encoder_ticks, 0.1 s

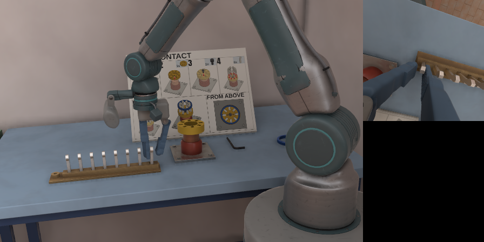R joints -46 21 115 0 44 47, 358 340 45, -1 0 -100, 2 100 0, 16. Torso joints 69. Camera -712 408 491, 94 -14 -32, -16 -99 -4
1525,2291,3356,2049,2547,2581,16,69

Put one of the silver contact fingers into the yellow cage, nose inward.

1524,2292,3355,2049,2547,2581,16,69
